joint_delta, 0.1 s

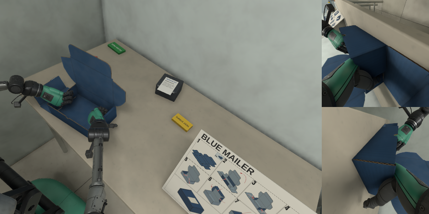R joints 22 44 -51 100 49 -22 -70, 494 -98 26, 74 1 -67, -2 100 -1, 46, tips 16 -8 123, 22 52 125, 4 55 125, -13 55 122, -28 57 109. L joints 7 37 -33 105 41 -34 -89, 486 130 29, 82 8 -56, 7 97 24, 0, tips 16 -39 124, 21 -53 126, 5 -49 123, -12 -45 120, -27 -49 110. Torso joints 318. Base. Camera 136 -512 775, 59 25 -76, 52 -84 13

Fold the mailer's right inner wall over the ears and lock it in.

R606552367473825601255506t500497500i500503500m499503500r500503500l500503500 L496508491486514533474501t504469484i498520491m500506497r500501499l500500500 T499 B500500500
